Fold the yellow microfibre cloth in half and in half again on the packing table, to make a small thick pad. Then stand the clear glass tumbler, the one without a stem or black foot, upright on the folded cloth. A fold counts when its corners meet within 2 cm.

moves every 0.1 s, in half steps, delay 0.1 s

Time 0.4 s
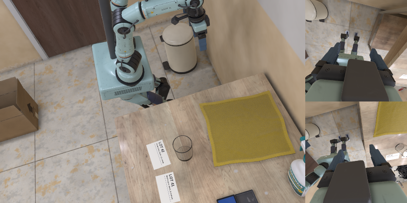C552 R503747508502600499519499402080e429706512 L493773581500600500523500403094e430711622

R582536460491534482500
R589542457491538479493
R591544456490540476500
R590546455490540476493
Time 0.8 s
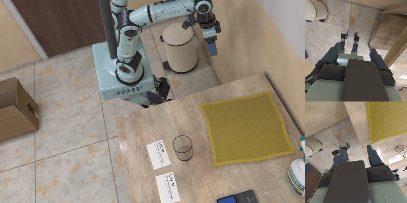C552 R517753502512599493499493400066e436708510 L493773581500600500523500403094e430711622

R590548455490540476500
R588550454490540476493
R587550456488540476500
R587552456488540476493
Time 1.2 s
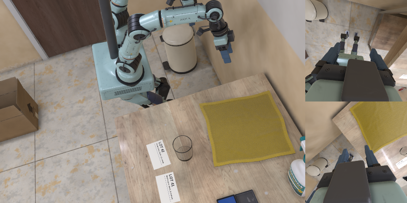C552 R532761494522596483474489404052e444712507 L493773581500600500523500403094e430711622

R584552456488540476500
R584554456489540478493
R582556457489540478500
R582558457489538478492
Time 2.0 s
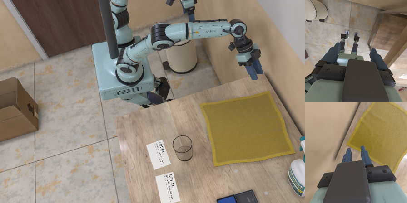C552 R560781479532585457430490429030e465726505 L493773581500600500523500403094e430710622

R564570464489538478500
R555572468489536478500
R540566476490532481500
R525554484492524485500
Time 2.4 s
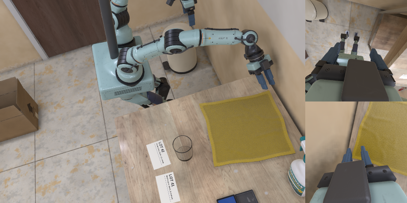C552 R571793473531577445415496447030e477738508 L493773581500600500523500403094e430711622

R513534493496514491500
hold
R500506500
hold
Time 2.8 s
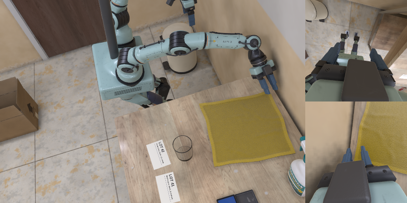C552 R573799471530574440411500455030e482744510 L493773581500600500523500403094e430711622

hold
R500502500
R500514500
R500528500
R498544499500502500500e505514491
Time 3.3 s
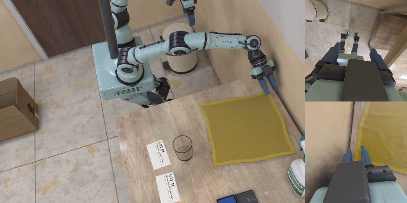C552 R573799471530574440411500455030e482744510 L493773581500600500523500403094e430711622

R499552497
R500548500
R500538500
R500520500
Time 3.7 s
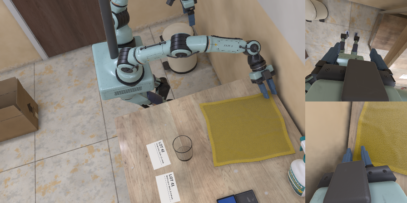C552 R573807471530574440410500455030e483747509 L493773581500600500523500403094e430710622

R500510500
hold
hold
R500506500502500501493
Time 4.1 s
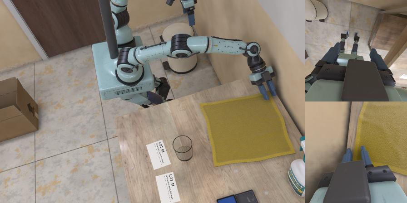C552 R573809471530574440410500456030e483748509 L493773581500600500523500403094e430710622

hold
R502504501502498501493
hold
R501504503500500500493
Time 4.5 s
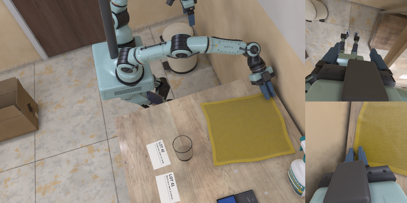C552 R573809471530574440410500455017e483748509 L493773581500600500523500403094e430710622

hold
R501504503501500498497
hold
R502506501502498501497
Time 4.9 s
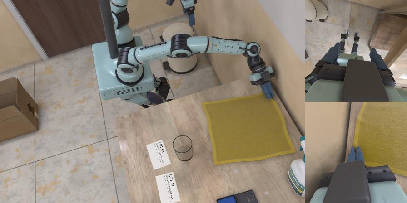C552 R573809471530574439410500456006e483747509 L493773581500600500523500403094e430710622

R499502502502500501500
R491480500504504502500
R478454499506510501500
R462424495509516500500
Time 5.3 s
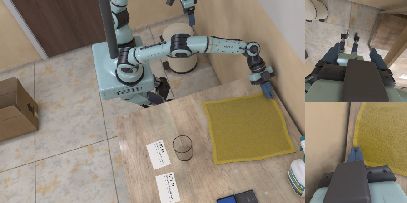C552 R572808471529575440410500457004e483747509 L493773581500600500523500403094e430710622

R444406495509520500500
R430400492511524501500
R416402492512526502500
R406414489512526502500
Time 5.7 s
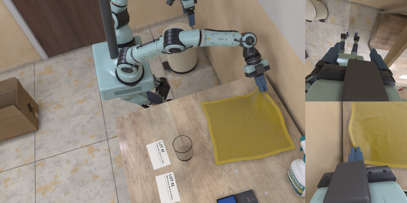C552 R563792470522578441406502467004e477738508 L493773581500600500523500403094e430710622

R397426489512526502500
R395444489512526504500
R396460488510524503500
R406478489510522503500
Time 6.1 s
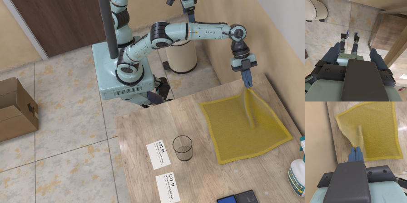C552 R545780468513582444402503482004e465726506 L493773581500600500523500403094e430710622

R419490491508518502500
R447498497506512501500
R474500498
hold
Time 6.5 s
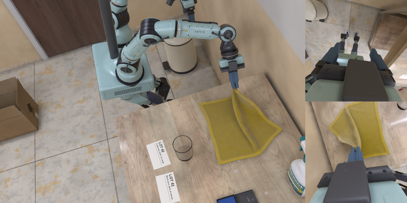C552 R533778467507585447400503491004e455718506 L493773581500600500523500403094e430710622

hold
hold
hold
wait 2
R474506498502504501500
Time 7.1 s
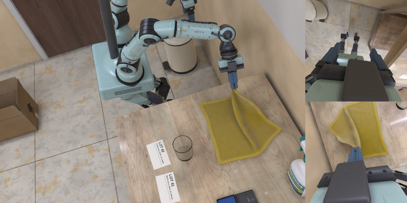C552 R532778467507585447400503492004e455718506 L493773581500600500523500403094e430710622

R447512497504508500500
R420526494509512500500
R408540494511516501500
R404558494512518502500
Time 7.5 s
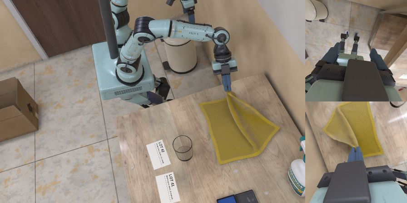C552 R523781466504586450400503496004e450715505 L493773581500600500523500403094e430710622

R404574492512520504500
R412586494512520504500
R423592495511520501500
R439588495511518501500
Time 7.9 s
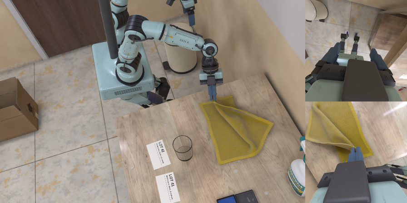C552 R508793465498589455400501508004e442712505 L493773581500600500523500403094e430710622

R454578496509518500500
R472552497
R487526500
hold
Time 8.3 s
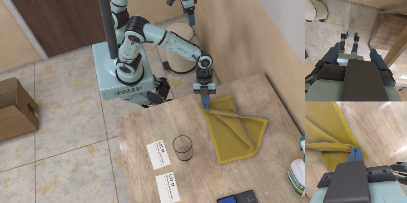C552 R500805464494591460401501517004e442712504 L493773581500600500523500403094e430710622

hold
hold
R496498500499500502526
R494496499
R489492499
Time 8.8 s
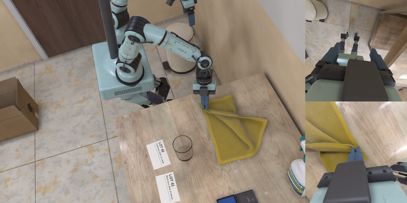C552 R500806464493591460401500517007e442712504 L493773581500600500523500403094e430710622

R490488497
R488482498
R490476497
R497470496501494498500
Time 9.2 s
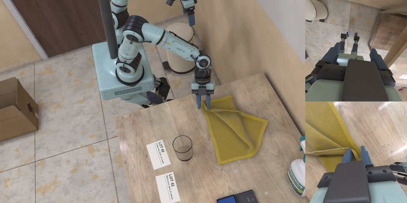C552 R498804464493591459401500517030e441711505 L493773581500600500523500403094e430710622

R511466492498486499500
R531462485496474498500
R551462477495466497500
R566468469493460496500
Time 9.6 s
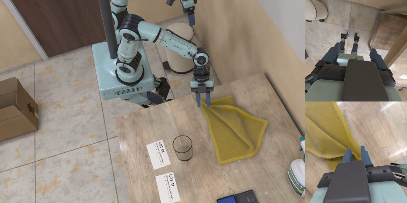C552 R499798463497591458400501510030e438710506 L493773581500600500523500403094e430710622

R575474465493456496500
R578478464493454496500
R581482463493454496500
R581486463493456496500
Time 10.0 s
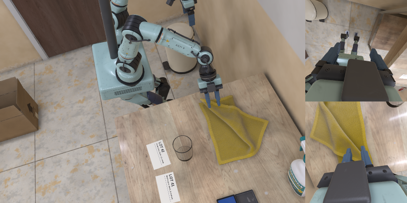C552 R511793457509589456401503485030e441711505 L493773581500600500523500403094e430710622

R581488463493456496500
R581490463493456496500
R581494463491454495500
R581496466491454495500
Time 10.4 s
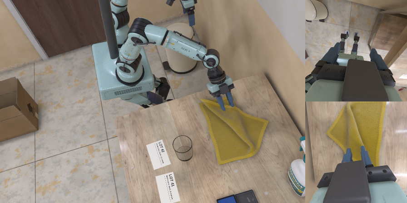C552 R525791451522587457409503459030e446715502 L493773581500600500523500403094e430710622

R581498466491454495500e534534470
R581498466493456496500
R580502465493456496500
R580504465494456494500
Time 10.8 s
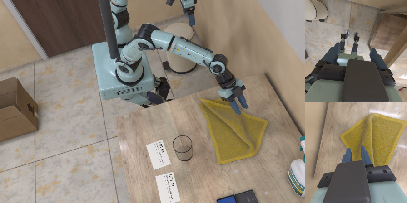C552 R539791445535585461423503436030e453721498 L493773581500600500523500403094e430710622

R579508467494454494500
R575510470493456496500
R569516473493460496500
R551518480495468497500
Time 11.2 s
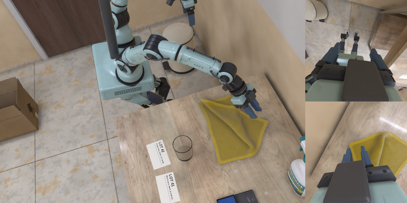C552 R553792439547583469442502418030e459730491 L493773581500600500523500403094e430710622

R533520486495478497500
R515512492496488498500
R505506498
R502500501501498498500
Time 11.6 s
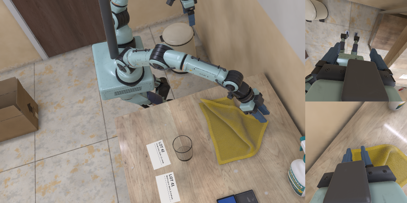C552 R560795436552581474455500410030e463738487 L493773581500600500523500403094e430710622

hold
hold
hold
R499512511500502500500
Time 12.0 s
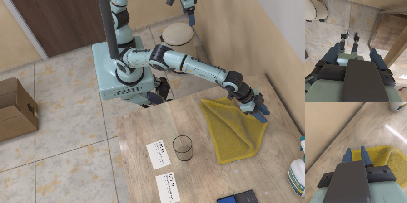C552 R560795436553581475456500410030e463738486 L493773581500600500523500403094e430710622

R498528521500504500500
R498554529500506500500
R498570529500508500500
R499572520
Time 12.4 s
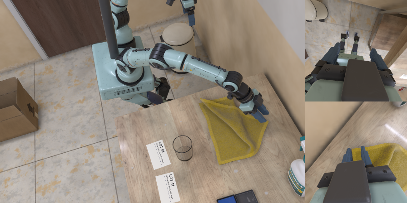C552 R560799439553581474455500411030e463737487 L493773581500600500523500403094e430710622

R501558512500504500500
R501534503
hold
hold
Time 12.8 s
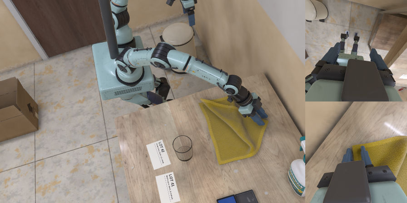C552 R560809442552581472452500412030e465738488 L493773581500600500523500403094e430710622

hold
R499506502501500503493
hold
hold
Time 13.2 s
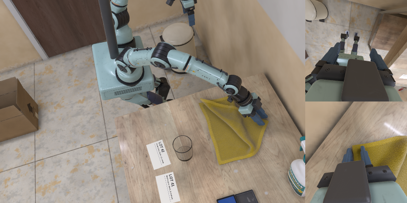C552 R560809442552581471452500412023e465738488 L493773581500600500523500403094e430710622

R500506500502500501493
hold
R500506500502500501493
hold
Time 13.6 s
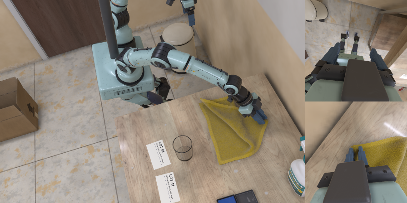C552 R560809442552581471452500412010e465738489 L493773581500600500523500403094e430710622

R499506502500500500497
hold
R500506500502500501497
R500506500502500501500
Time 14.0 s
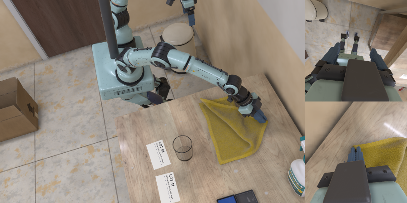C552 R560809442552580471452500412004e465738489 L493773581500600500523500403094e430710622

hold
R498502499
R490480490502508501500
R477452479504518500500
R464422465504526500500
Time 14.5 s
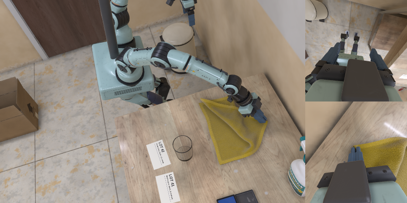C552 R559809441551581471451500413004e465737489 L493773581500600500523500403094e430711622

R451406456505532498500
R437406444507536499500
R425412433507540499500
R414426423507542499500
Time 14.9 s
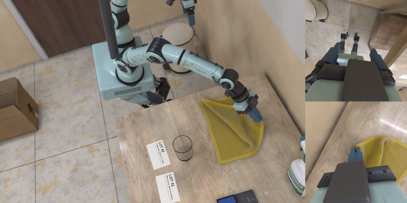C552 R552794434546581465437503423004e461731491 L493773581500600500523500403094e430710622

R405446415507544499500
R399474413507546499500
R397502412507546499500
R405532415507544499500
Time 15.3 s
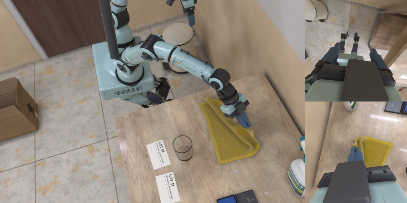C552 R536784421537583458419507441004e455727490 L493773581500600500523500403094e430710622

R411554424507542499500
R423572432507540499500
R435580443505538498500
R448582457505534498500e505528473
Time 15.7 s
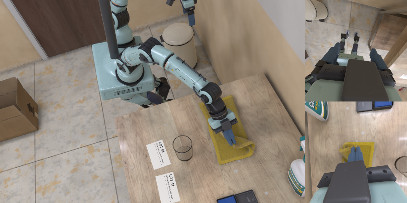C552 R521791407526585454407509464004e454729487 L493773581500600500523500403094e430710622

R461574468504528500500
R475550480503518499500
hold
hold
